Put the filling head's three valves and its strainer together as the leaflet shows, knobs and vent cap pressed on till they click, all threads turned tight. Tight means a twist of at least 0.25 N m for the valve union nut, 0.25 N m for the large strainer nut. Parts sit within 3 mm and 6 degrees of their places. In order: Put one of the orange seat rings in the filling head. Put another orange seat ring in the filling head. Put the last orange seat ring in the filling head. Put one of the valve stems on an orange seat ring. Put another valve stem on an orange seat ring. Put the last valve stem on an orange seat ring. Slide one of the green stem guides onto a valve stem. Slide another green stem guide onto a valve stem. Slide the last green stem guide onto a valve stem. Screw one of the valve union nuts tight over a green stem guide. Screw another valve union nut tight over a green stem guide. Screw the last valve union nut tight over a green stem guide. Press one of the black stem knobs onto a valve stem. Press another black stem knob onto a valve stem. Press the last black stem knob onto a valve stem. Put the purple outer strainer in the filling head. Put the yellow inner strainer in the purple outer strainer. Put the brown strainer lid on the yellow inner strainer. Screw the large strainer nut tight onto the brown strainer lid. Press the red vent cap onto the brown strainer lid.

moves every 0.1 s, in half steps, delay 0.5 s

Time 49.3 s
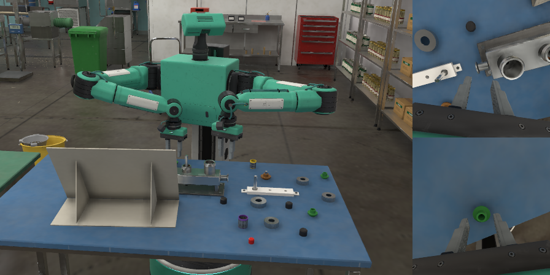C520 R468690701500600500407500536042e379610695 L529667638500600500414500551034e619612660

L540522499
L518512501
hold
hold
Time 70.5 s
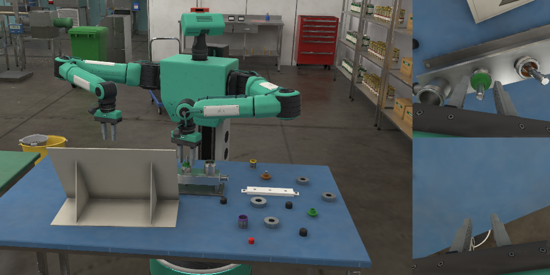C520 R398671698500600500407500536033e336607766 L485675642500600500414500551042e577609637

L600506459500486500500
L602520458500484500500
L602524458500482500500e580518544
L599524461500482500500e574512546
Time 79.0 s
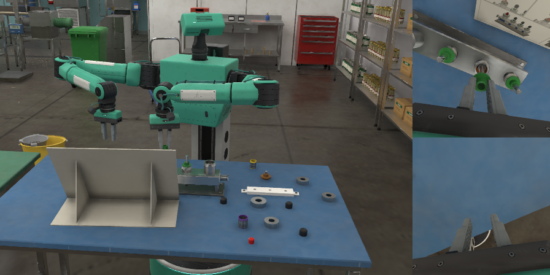C520 R398671698500600500407500536033e336607766 L464659643500600500401500484019e557600635

L501546502
L501544502
L503536500
L503526500
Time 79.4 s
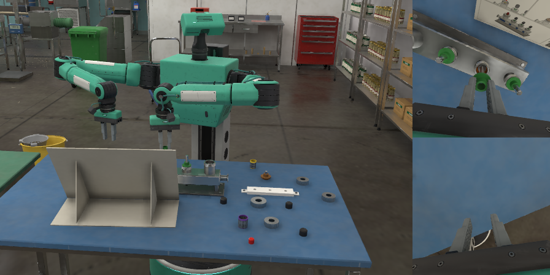C520 R398671698500600500407500536033e336607766 L464662643500600500401500484019e557601635

L503520500
hold
hold
L501498502
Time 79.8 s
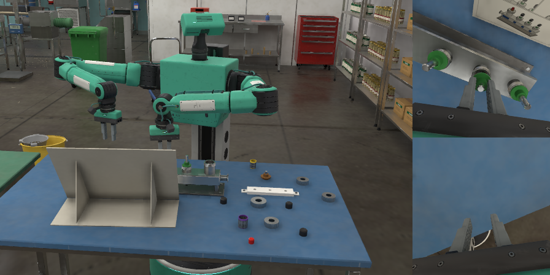C520 R398671698500600500407500536033e336607766 L464671643500600500401500484019e556606634

hold
L502498503500500500540
L504498502500500500540
L503498500500500500540
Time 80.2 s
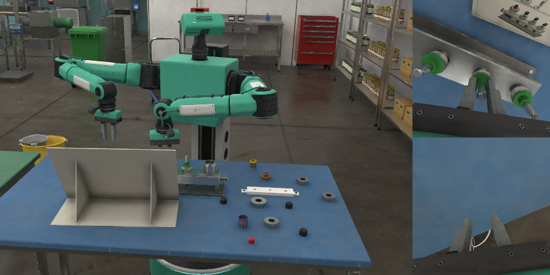C520 R398671698500600500407500536033e336607766 L464675643500600500401500484019e556609634

L503498500500500500526
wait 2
L504494502
L508472501500496500500e507478502
L520446500500490500500
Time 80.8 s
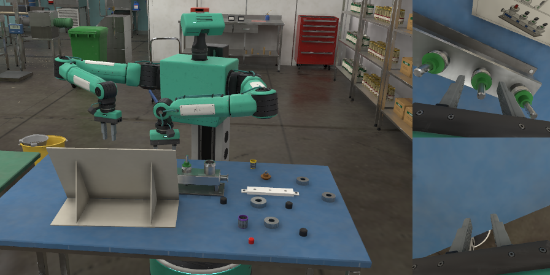C520 R398671698500600500407500536033e336607766 L464675643500600500401500484060e556609634

L540430496498488501500
L563432493500488500500
L587454491500486500500
L604480487500484500500
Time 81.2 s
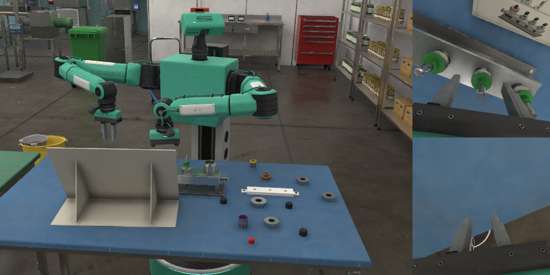C520 R398672698500600500407500536033e336607766 L464674643500600500401500483072e556609634

L613498488500484500500e609502526
L611502486500482500500
L610506488500482500500
L611510486502482499500
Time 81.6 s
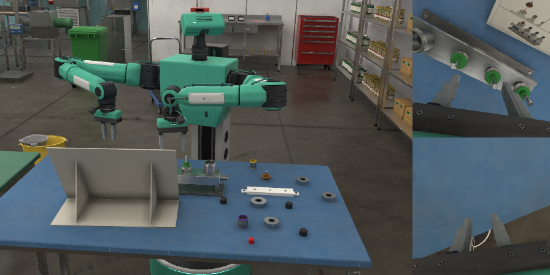C520 R398671698500600500407500536033e336607766 L473661642500600500403500475072e564602636

L610516488502482499500
L608520489500480500500
L607524487500480500500e587520559
L607524487499480498500e586518565
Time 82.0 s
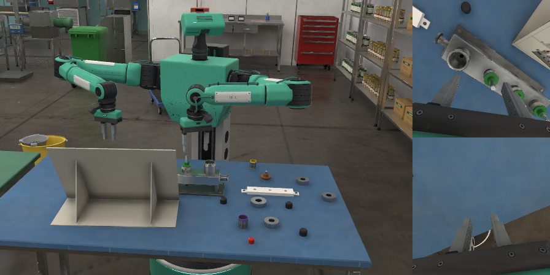C520 R399671698500600500407500536033e336607766 L496660639500600500407499463072e587601641

L605522489499482498500e579518568
L607524487500480500500
L606524486500480500500
L607524487502480499500
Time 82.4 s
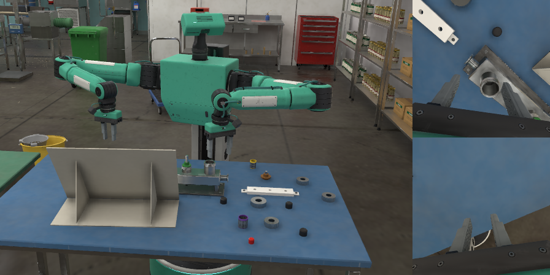C520 R399671698500600500407500536033e336607766 L519664636499600500413499450072e609607652

L607524487502480499500
L604524487500480500500
L605524489499482498500
L607522487499482498500
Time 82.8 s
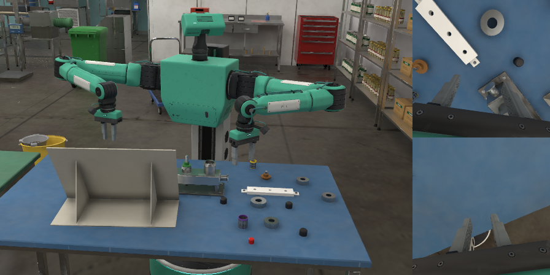C520 R399671698500600500407500536033e336607766 L542670633499600500421499438072e627611667

L604522487499482498500
L604522487500482500500
L605524489500484500500
L604524487500484500500
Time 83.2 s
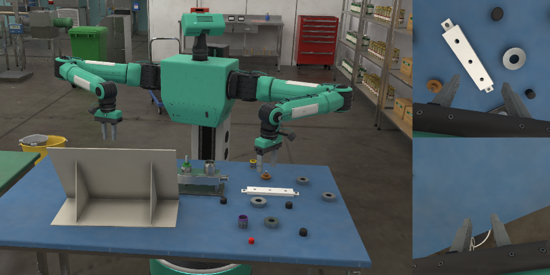C520 R399671698500600500407500536033e336607766 L565675631499600500431500428072e639616684

L604524487499484498500
Re499500498 L604524487499486498500e510508535
L600528488499488498500e507512528
L593530488500488500500e505506519
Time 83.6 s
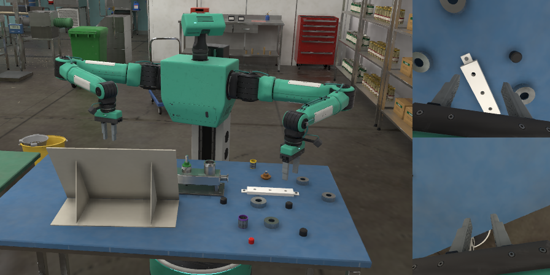C520 R399671698500600500407500536033e336607766 L587680628499600501441500420072e646619698

L569530494500492500500
L542520495499496498500
L519510498
hold
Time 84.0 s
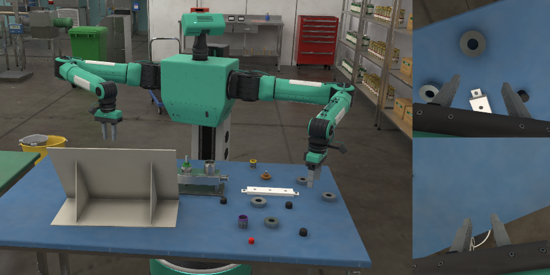C520 R399671698500600500407500536033e336607766 L610686625500600500450500414072e649620708

L500498503
hold
hold
hold
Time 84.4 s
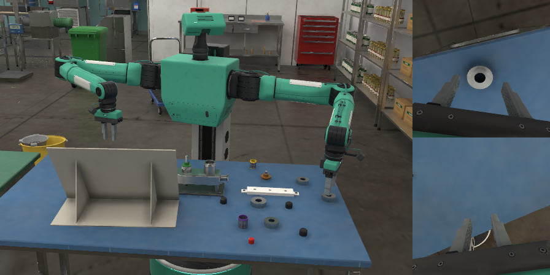C520 R399671698500600500407500536033e336607766 L623692623500600500454500411072e650621711

L497496502
L494496502
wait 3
L499518506
L499536508
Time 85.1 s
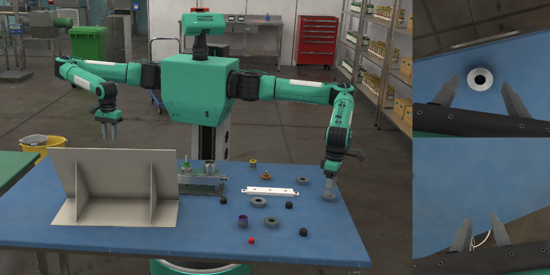C520 R399671698500600500407500536033e336607766 L623692623500600500454500411072e650621711

L499540508
L498530504
L500516503
hold
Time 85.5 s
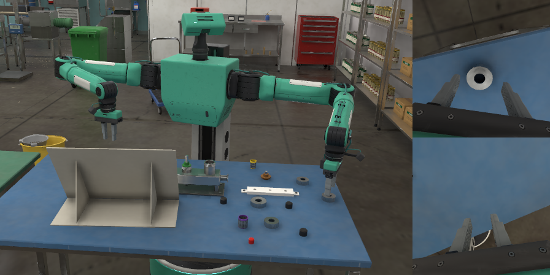C520 R399671698500600500407500536033e336607766 L623692623500600500454500411072e650621711

hold
hold
L498498501500500500462
hold
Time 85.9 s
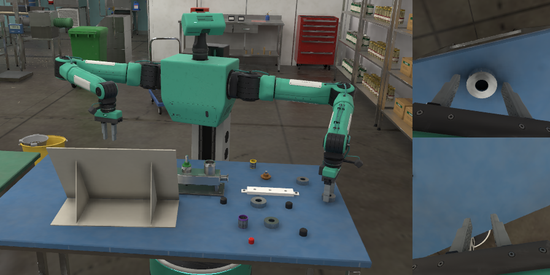C520 R399671698500600500407500536033e336607766 L623700624500600500454500411072e649620710

hold
L500496503
L500494503
L495478504
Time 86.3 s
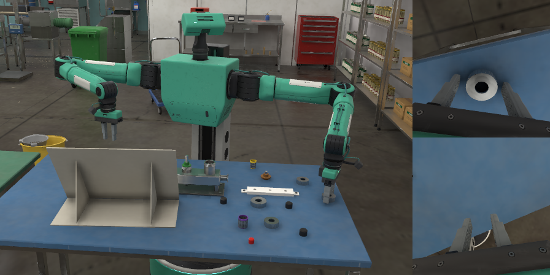C520 R399671698500600500407500536033e336607766 L623700624500600500454500411072e649620710

L484462505
L453450509
L423446512
L404452514
L398460516
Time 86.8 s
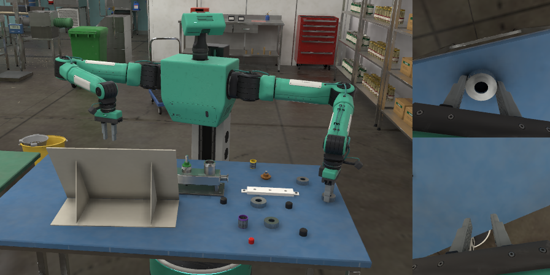C520 R399671698500600500407500536033e336607766 L623700624500600500454500411050e649620710

L394464517
L394466517
L394466517
L394466517
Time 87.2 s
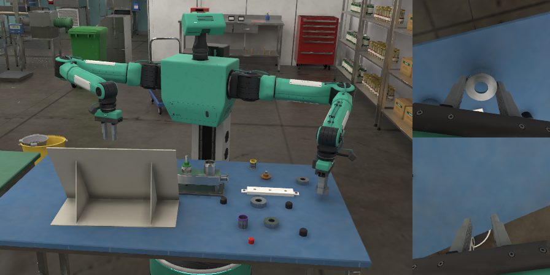C520 R399671698500600500407500536033e336607766 L613691625500600500454500411050e649620710

L396466516
L397466517
Re502500499 L394466517e461484424
L396466516e453478420
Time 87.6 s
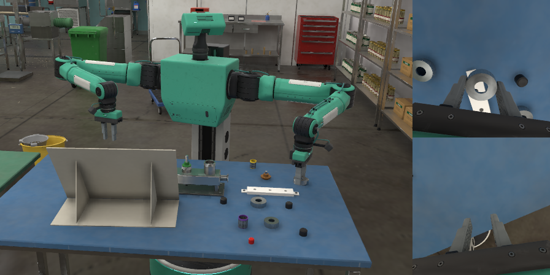C520 R399671698500600500407500536033e336607766 L592684628500600500454500411050e647619702

L397464515e448476421
L397468517e440474420
L396468516
L394466517
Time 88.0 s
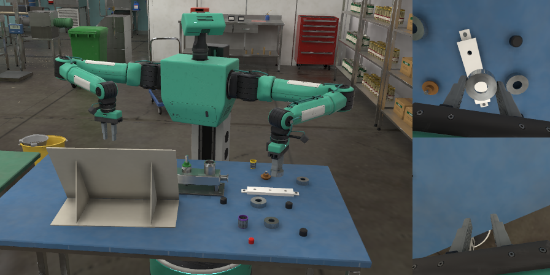C520 R399671698500600500407500536033e336607766 L569677631500600500454500411050e642617689

L394466517500498500500
L394466517
L396466516
L396466516e406470439
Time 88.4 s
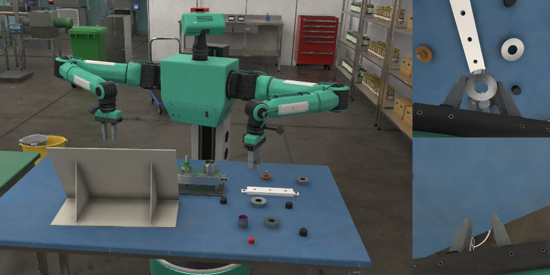C520 R399671698500600500407500536033e336607766 L547671634500600500454500411050e631612673

L396468516e401468445
L396470516e398472451
L398482516e401480458
L406494516e403490464
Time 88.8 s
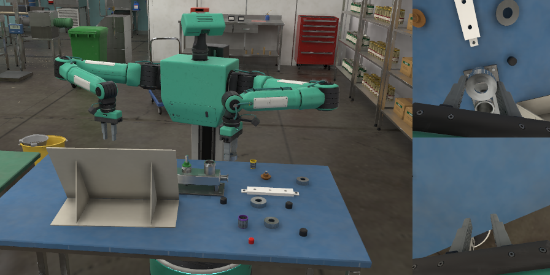C520 R399671698500600500407500536033e336607766 L524664636501600500455501411050e615607657

L427506511e425496475
L452510507
L480506503
hold
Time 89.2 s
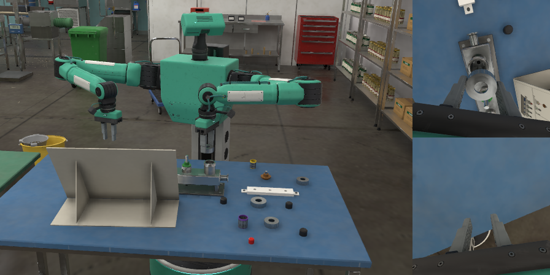C520 R399671698500600500407500536033e336607766 L502658639501600500455501411050e595601645

hold
hold
hold
hold
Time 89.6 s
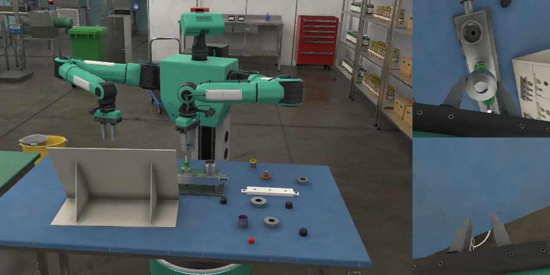C520 R398672698500600500407500536033e336607766 L485659641501600500455501411050e579599639

L504498502
hold
L504498502
hold
hold
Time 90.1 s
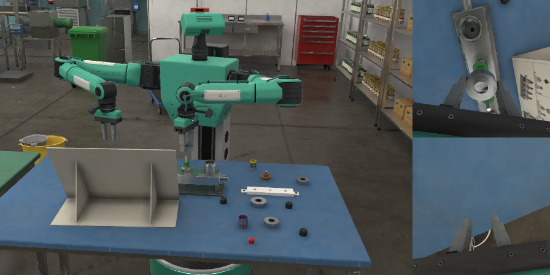C520 R398671698500600500407500536033e336607766 L485659641500600500455500411050e578599639

L502518503
L501538504
L501550504
L500550500
L501548502
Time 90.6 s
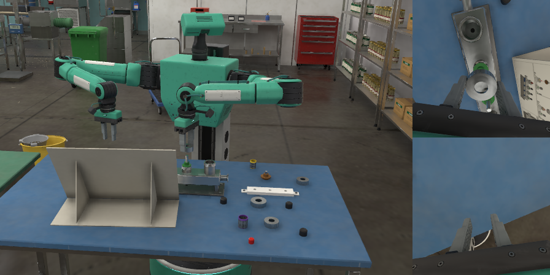C520 R398671698500600500407500536033e336607766 L485659641500600500455500411050e578599639

L501540502
L502532503
L501520502
L501510502
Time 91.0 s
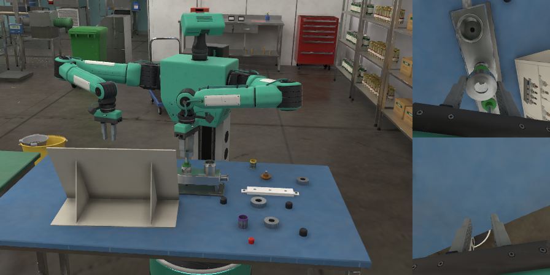C520 R398671698500600500407500536033e336607766 L485666642500600500455500411050e578603638

L501502502500506500500
L501500502500534500500e494498499
L501500502500568500500
L501502502500596500500
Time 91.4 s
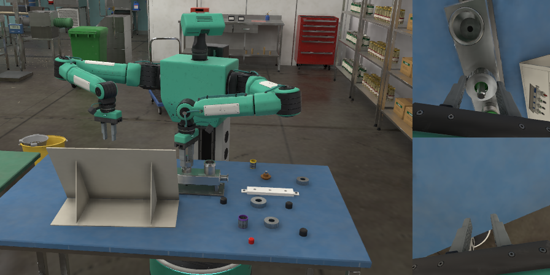C520 R398671698500600500407500536033e336607766 L485675642500600500455500411050e577608637

L501500502500610500500e497504500
L502500503500616500500
L502500503500620500500e497502500
L502500503500622500500
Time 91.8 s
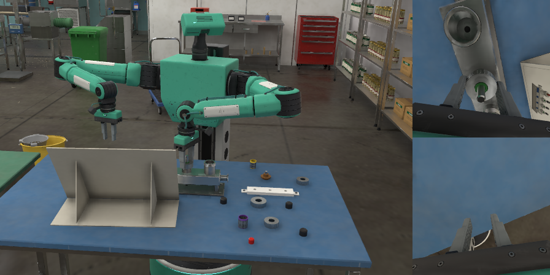C520 R399671698500600500407500536033e336607766 L485677642500600500447500415050e577608637

L502500503500618500500
L502500503500620500500e497504500
L504500502499618498500
L504500502499620498500
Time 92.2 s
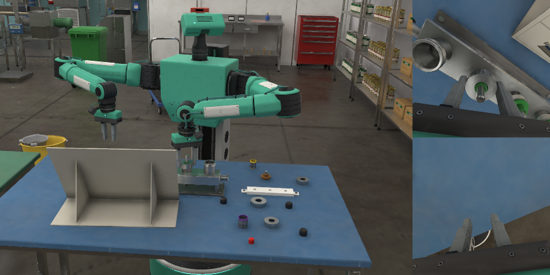C520 R398672698500600500407500536033e336607766 L485677642500600500403500475050e577609637

L504500502499618498500e494500499
L504500502499620498500
L503500500499620498500
L503500500499620498500e499502498
